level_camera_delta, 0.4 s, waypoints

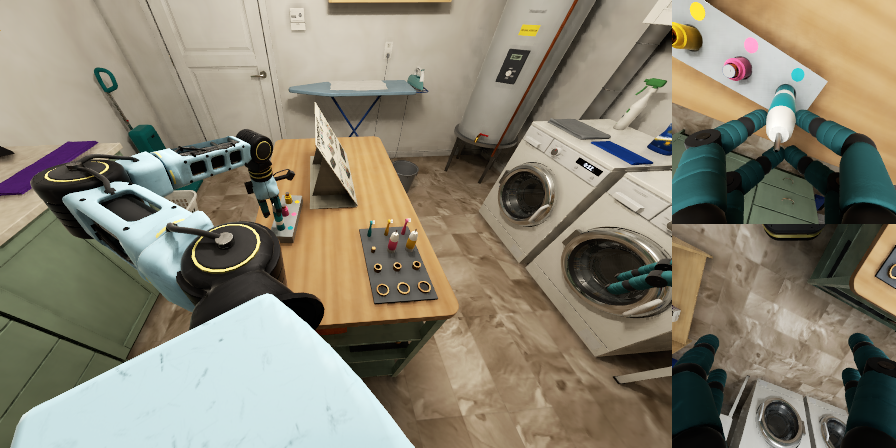R 476 309 122, 0 100 0, -52 0 86, 112, tips 19 -66 131, 19 66 131, -19 66 131, -19 -66 131. L -206 476 524, -3 100 3, 46 4 -88, 22, tips 19 16 131, 19 -21 132, -19 -6 128, -19 7 128. Base. Head 59 45. Camera 596, 0 71 70, 100 0 0

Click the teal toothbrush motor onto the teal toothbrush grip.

R500500501 L500501501500500500519t500513500i500491499m500482501r500516502 B500500500
